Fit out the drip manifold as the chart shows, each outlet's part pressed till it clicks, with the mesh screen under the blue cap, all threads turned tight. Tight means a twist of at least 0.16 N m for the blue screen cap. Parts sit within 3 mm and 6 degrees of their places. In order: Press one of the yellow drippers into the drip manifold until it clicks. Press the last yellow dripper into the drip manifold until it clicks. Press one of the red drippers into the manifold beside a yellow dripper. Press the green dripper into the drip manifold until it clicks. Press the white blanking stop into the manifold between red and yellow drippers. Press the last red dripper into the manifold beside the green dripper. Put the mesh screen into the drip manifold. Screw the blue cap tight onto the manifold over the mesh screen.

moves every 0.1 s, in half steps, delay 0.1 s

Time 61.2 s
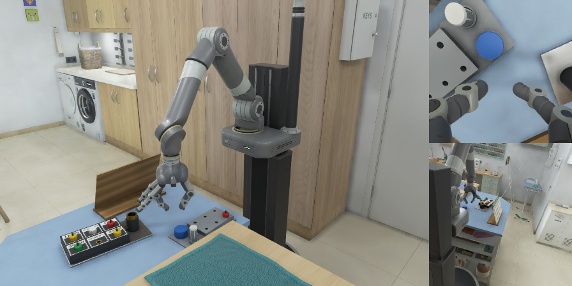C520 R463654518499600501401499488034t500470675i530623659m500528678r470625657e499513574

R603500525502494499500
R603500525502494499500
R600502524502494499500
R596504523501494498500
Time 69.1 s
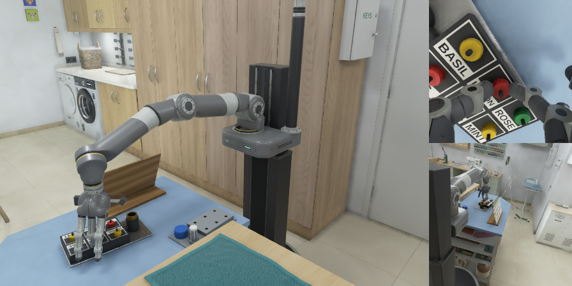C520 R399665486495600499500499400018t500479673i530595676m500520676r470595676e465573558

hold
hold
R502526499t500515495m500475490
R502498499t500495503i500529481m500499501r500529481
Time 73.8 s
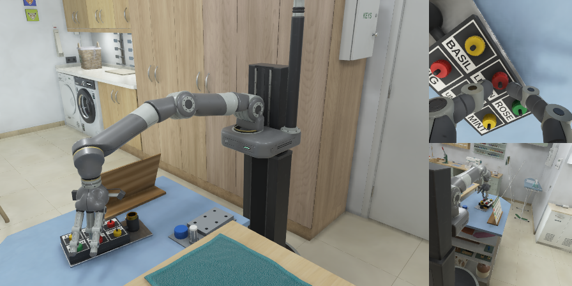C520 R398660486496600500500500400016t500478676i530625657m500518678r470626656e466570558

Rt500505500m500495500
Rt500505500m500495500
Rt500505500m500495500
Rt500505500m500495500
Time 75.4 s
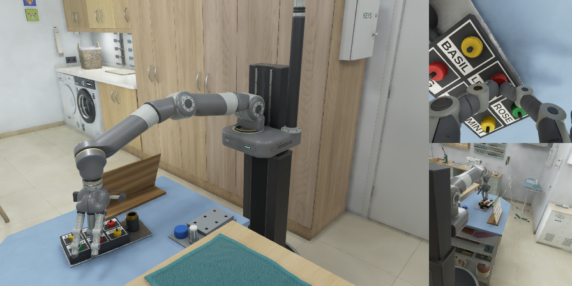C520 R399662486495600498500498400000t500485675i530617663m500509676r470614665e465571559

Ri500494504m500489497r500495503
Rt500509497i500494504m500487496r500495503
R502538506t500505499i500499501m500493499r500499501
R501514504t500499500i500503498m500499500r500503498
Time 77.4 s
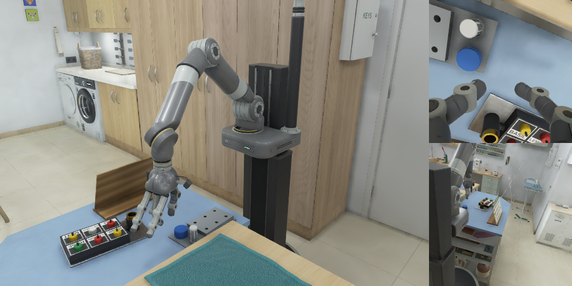C520 R458649493498600500450499413039t500468676i530625657m500531678r470625657e489524567

R579504509499532498500e532476503
R567502508499530498500
R550502507499524498500
R532504503499518498500
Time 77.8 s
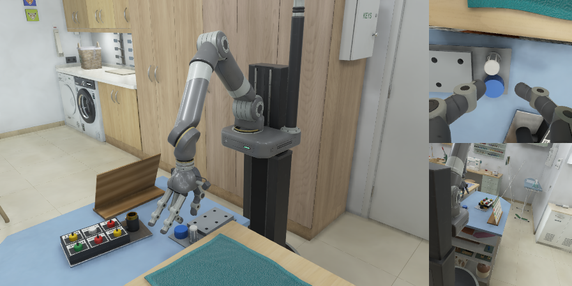C520 R475650495499600500431499428039t500468676i530625657m500531678r470625657e498518568

R519506501501512498500
hold
hold
hold
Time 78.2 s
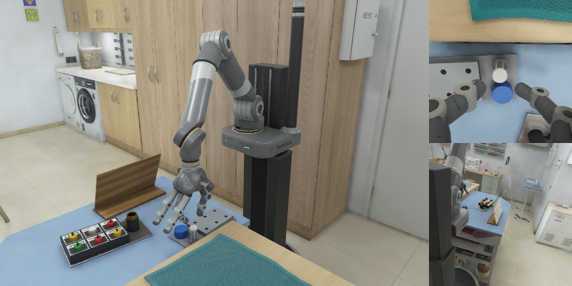C520 R478651496500600500426500433039t500468676i530625657m500531678r470625657e500517567

R501514502
R501528502
R500538500
R500540500t500504500m500496500
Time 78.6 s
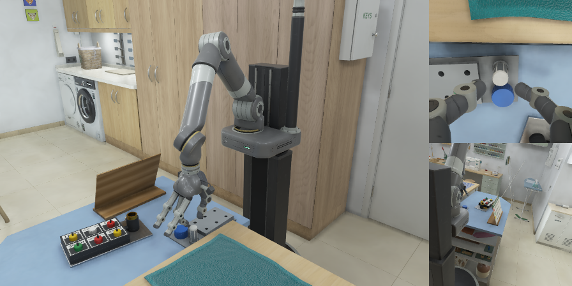C520 R478655496500600501426501433039t500468676i530625657m500531678r470625657e499518566

R500536500
R500526500t500504500m500496500
R500514500t500504500m500496500
Rt500504500m500496500
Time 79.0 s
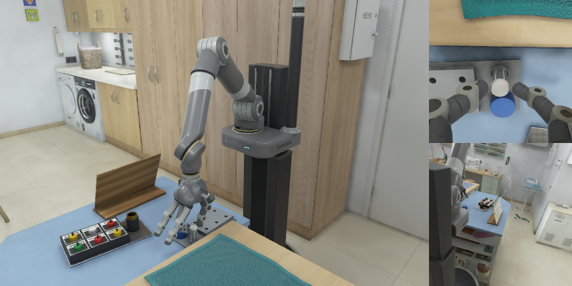C520 R478662496500600501426501433032t500471676i530625657m500527678r470625657e498522563

Rt500504500m500496500
R500500500t500504500m500496500
Rt500504500m500496500
Rt500501500m500498500
Rt500504499i500498502m500493498r500497503
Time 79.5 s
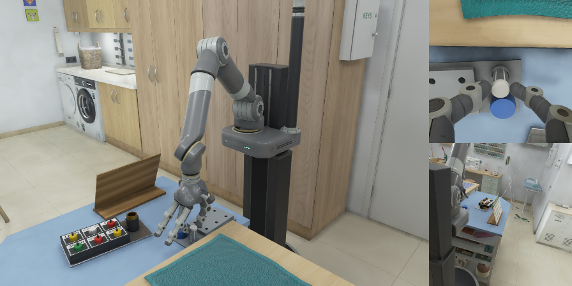C520 R479662496500600501426500433024t500475676i530625657m500523678r470625657e498522562

Rt500507497i500493506m500488495r500493506
Ri500491508m500487495r500493506
Rt500509497i500491507m500487496r500492506
Ri500491506r500492506
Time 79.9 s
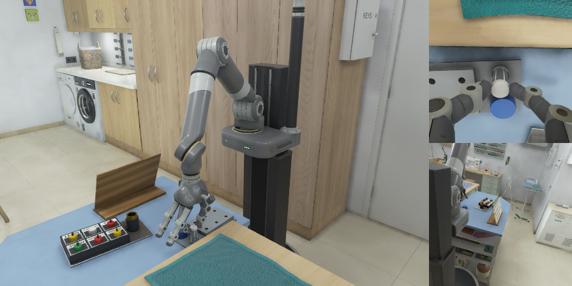C520 R479662496500600501426500433022t500476675i530618663m500521677r470619662e498522562

Ri500493505r500492506
Rr500492505
R500496500i500501499r500492505
R500482500r500493504
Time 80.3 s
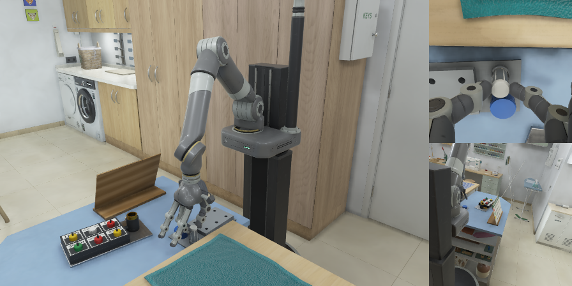C520 R479662496500600501426500433022t500476675i530606672m500522678r470609669e498522562

R498464501r500492504
R497438503
R491420505r500494503
R465426514500504500500i500505497r500494503
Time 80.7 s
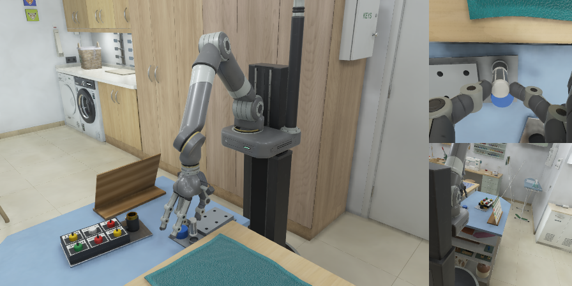C520 R478652496500600500426500433022t500476675i530603673m500522678r470600674e499518566

R434444523500506500500
R413466531499510498500
R407480532499514498500
R406492535502518499500
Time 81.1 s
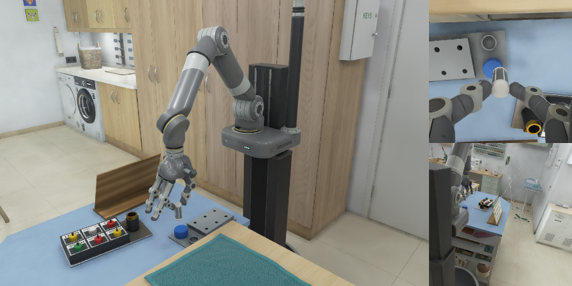C520 R463641501500600500422500437022t500476675i530607671m500522678r470595676e498514574

R405496533502520501500
R405500533500522500500
R406500535500522500500
R410500534501520502500
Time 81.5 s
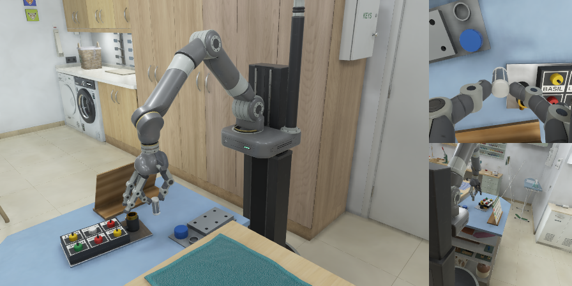C520 R442640508501600500413501450022t500476675i530608670m500522678r470595676e490517576

R417502530501520502500
R430502524499518502500
R444502522500516500500
R463500515500512500500
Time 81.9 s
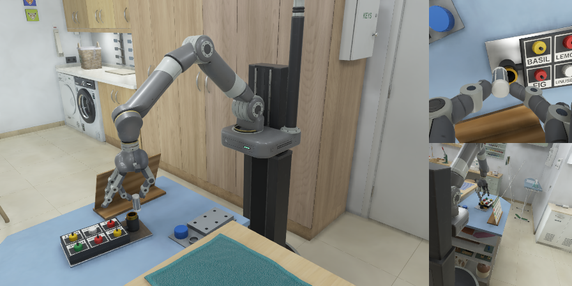C520 R425640514500600500407500463022t500476675i530608670m500522678r470595676e484521577

R477502508501508502500
R490500503
hold
R500500500
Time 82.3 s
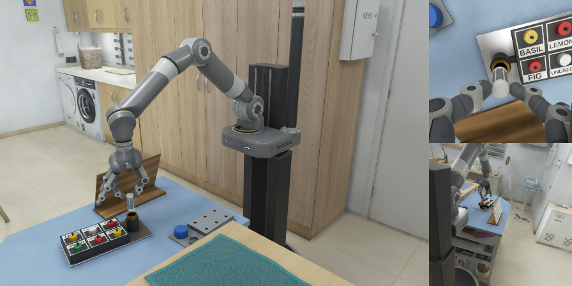C520 R420640516500600501405500468022t500476675i530608670m500522678r470595676e481523577

hold
R500502500
R500510500
R499522498
R499524498
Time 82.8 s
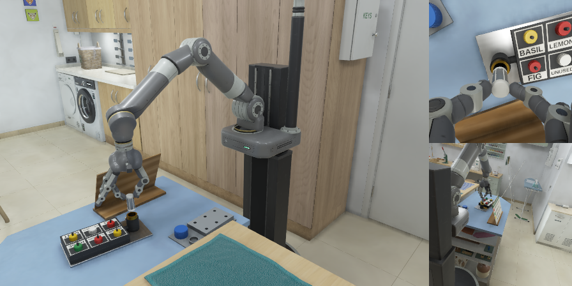C520 R420641516500600501405500468022t500476675i530608670m500522678r470595676e481523577

R500518500
R501514502498502501500
R500516500
R500520500
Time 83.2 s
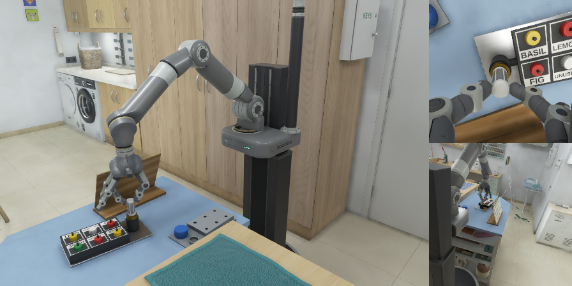C520 R420645516500600501405500468022t500476675i530608670m500522678r470595676e480525576

R500522500
R501526502
R501532502
R502532501e485516498
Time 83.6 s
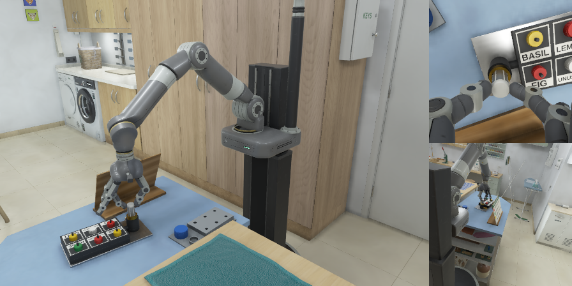C520 R420651516500600500405500469022t500476675i530608670m500522678r470595676e478527575

R502526499
R501518502
R500510500
R500504500
